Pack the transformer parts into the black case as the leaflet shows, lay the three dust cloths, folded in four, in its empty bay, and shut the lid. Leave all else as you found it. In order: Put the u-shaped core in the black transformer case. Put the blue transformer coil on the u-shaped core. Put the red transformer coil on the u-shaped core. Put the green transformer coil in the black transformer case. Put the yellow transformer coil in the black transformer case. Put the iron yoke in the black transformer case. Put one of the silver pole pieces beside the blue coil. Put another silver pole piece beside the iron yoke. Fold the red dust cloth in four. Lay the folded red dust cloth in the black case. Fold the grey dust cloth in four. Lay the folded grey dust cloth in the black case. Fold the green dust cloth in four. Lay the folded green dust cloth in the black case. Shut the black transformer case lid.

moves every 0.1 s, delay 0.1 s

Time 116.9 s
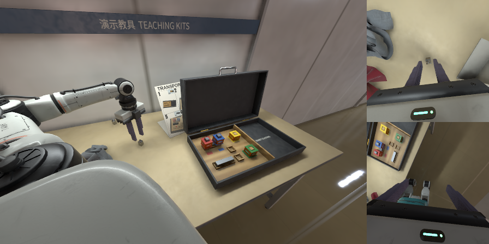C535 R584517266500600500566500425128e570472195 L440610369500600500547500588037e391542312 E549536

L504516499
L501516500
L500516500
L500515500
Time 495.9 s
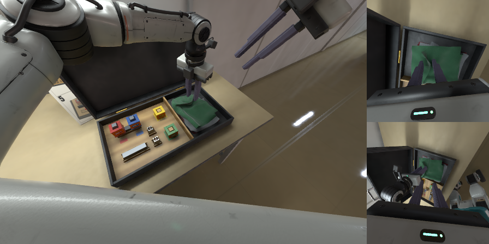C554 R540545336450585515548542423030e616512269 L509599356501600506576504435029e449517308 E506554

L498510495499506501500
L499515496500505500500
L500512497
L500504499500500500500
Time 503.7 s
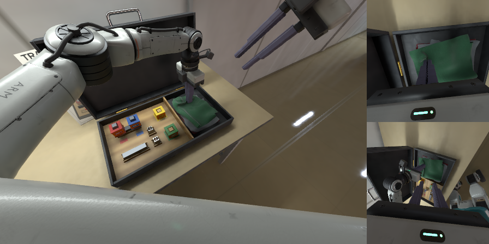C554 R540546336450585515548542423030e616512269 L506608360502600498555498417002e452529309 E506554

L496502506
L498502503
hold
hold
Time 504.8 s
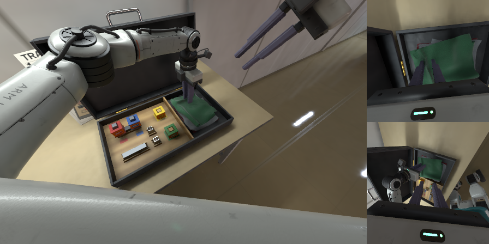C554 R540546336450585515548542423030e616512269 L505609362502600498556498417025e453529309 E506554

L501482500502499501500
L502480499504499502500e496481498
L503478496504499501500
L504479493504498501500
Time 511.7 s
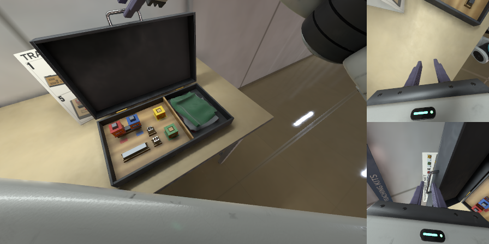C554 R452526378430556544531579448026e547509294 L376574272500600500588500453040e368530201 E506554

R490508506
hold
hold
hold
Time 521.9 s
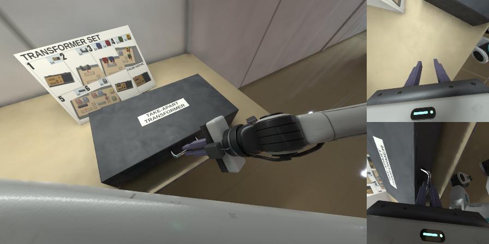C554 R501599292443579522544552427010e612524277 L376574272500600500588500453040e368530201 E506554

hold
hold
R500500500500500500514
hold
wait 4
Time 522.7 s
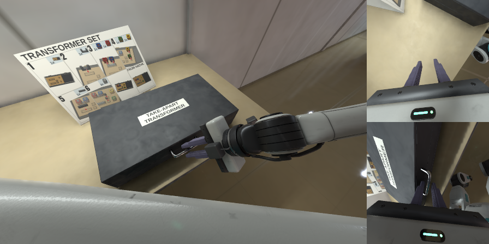C554 R501599292443579522544552427024e612524277 L376574272500600500588500453040e368530201 E506554

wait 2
R504495497
R509490496499500499500
R511484498497500498500
R511480501495500497500
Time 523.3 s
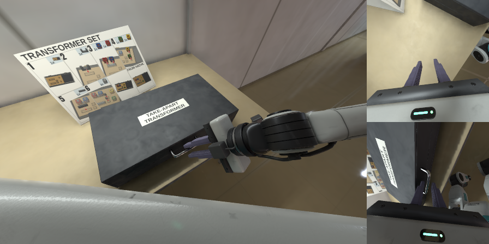C554 R505595291444580520544550426024e614520273 L376574272500600500588500453040e368530201 E506554

R511479504494500496500
R510479506493500495500
R510479509494501494500
R512480512496501493500e495481497
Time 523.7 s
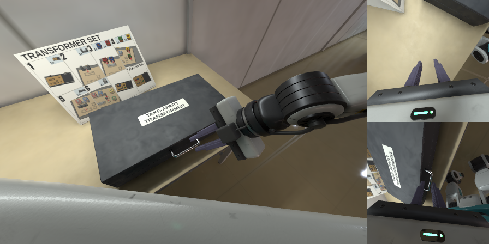C554 R509585293451586513547539421024e615511270 L376574272500600500588500453040e368530201 E506554

R512482515497501492500
R511483518497502493500
R510484520497502493500
R510486521498501493500
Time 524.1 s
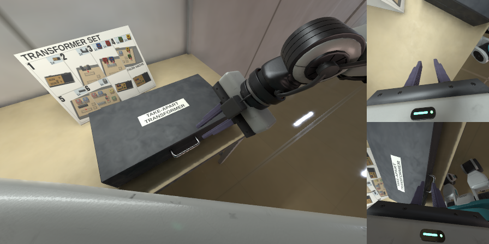C554 R514577301461591510549530418024e612505271 L376575272500600500588500453040e368530201 E506554

R510488523498501494500
R510489524498501494500
R509490525498501494500
R508491525499502495500
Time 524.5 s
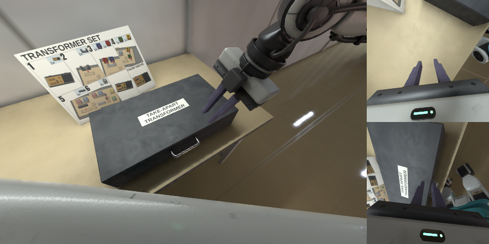C554 R519572312469595507551523417024e607503274 L376574272500600500588500453040e368530201 E506554

R507493523499502495500
R506495521499501496500e487494507
R505496517499500497500
R504497513500500497500
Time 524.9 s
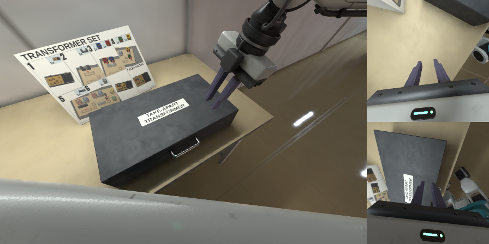C554 R521569321475597505551518416024e602501277 L376574272500600500588500453040e368530201 E506554

hold
R501500502
R501500500500501500500
R500500500
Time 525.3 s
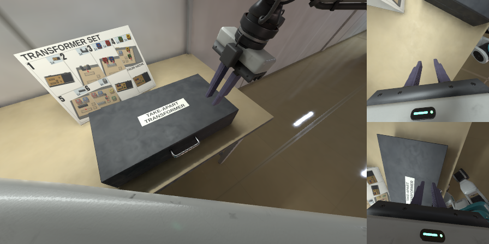C554 R522569322477597506551517415024e601501278 L376574272500600500588500453040e368530201 E506554

hold
hold
hold
hold
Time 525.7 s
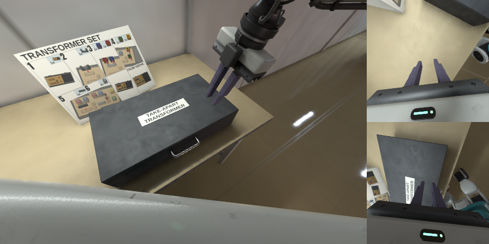C554 R522569322477597506550517415024e601501278 L376574272500600500588500453040e368530201 E506554

hold
hold
hold
hold
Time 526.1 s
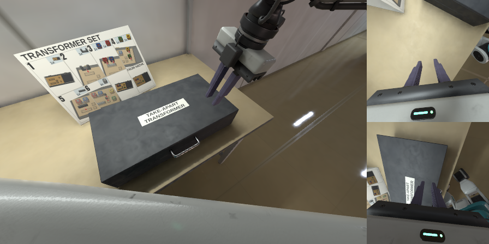C554 R522569322477597506550517415024e601501278 L376574272500600500588500453040e368530201 E506554

done
